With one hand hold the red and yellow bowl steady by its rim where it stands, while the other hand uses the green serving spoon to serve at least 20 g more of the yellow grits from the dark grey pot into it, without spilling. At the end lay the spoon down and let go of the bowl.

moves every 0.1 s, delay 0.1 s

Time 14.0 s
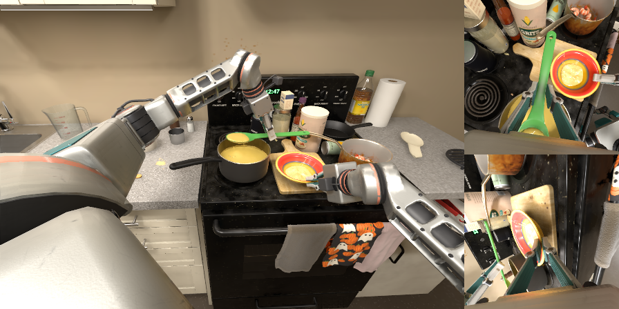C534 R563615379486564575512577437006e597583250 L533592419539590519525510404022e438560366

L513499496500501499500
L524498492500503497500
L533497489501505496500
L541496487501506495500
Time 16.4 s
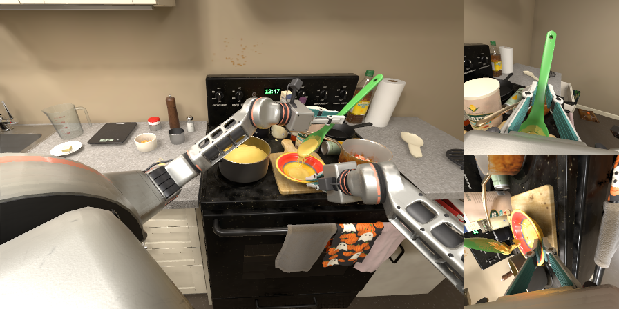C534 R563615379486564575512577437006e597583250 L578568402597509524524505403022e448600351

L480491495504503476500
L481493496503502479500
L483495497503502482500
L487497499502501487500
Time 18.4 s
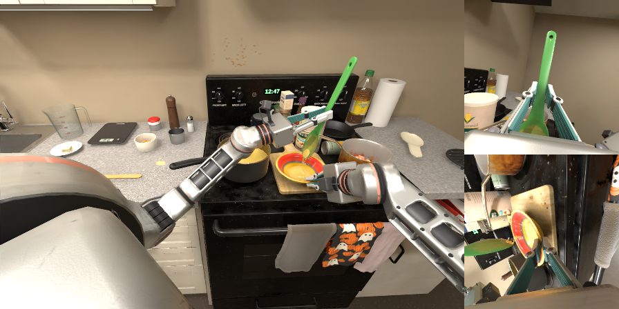C534 R563615379486564575512577437006e597583250 L568565401594474521522502402021e446615338

hold
L499500500
L499500500500500499500
hold
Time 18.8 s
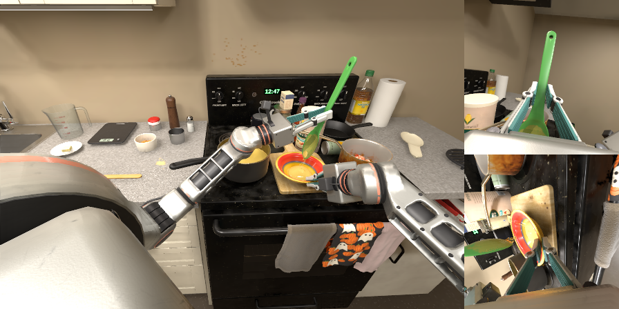C534 R563615379486564575512577437006e597583250 L568565401594473520522503402021e446615337

L499500500
hold
L499500500500500499500
hold
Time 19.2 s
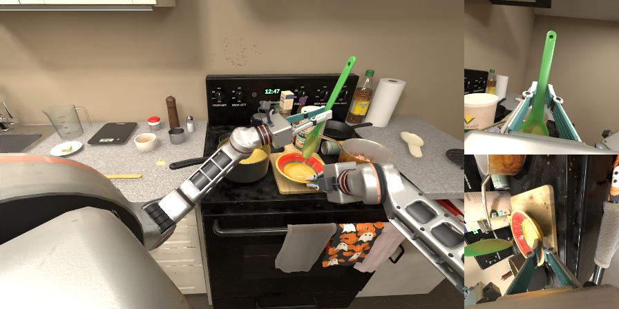C534 R563615379486564575512577437006e597583250 L568565401594472520522502402021e447616337

L499500499
hold
hold
hold
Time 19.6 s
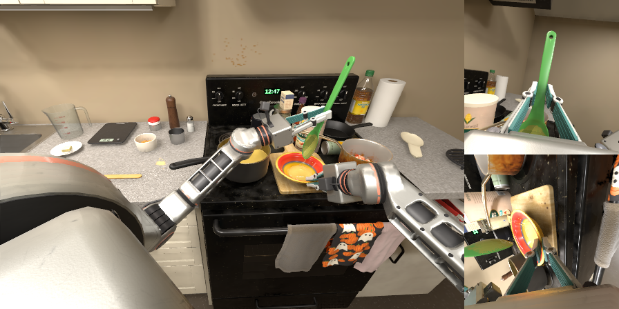C534 R563615379486564575512577437006e597583250 L567565400594471520522502402021e447616336

hold
hold
L502500500500500503500
L505501500499500506500
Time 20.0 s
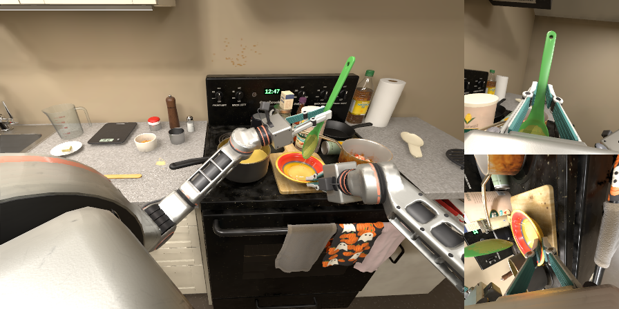C534 R563614379486564575512577437006e597583250 L568565400594472520522502402021e447616337

L509501501499500512500
L512504501498501516500
L514506502497500520500
L515509503497500523500
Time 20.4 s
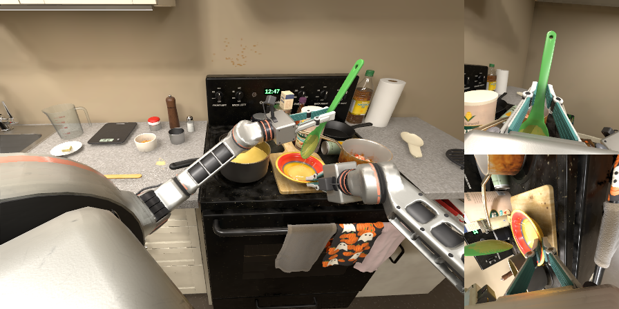C534 R563615379486564575512577437006e597583250 L571566400597487520521504402021e442607346

L515510503497500525500
L515511503497500525500
L513513503496500525500
L512514504496499525500
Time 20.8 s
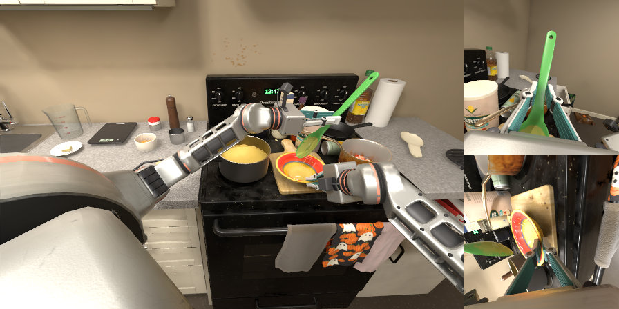C534 R563615379486564575512577437006e597583250 L576569401597512520520506402021e442597353

L506514505496498524500
L499513508496496523500
L484511514496493520500
L471508519495489517500
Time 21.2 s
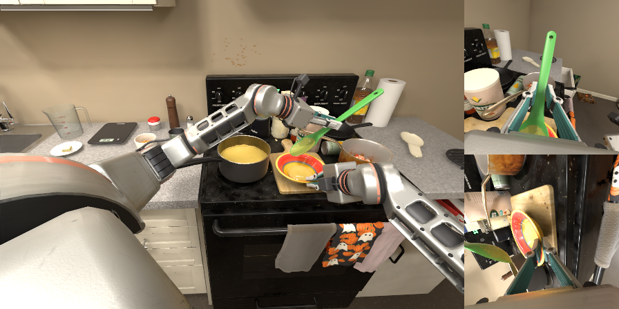C534 R563615379486564575512577437006e597583250 L577575404589541522521507403021e447582361

L457505525495486514500
L448503528496484512500
L442502531496483512500e472481504
L439502532496482511500
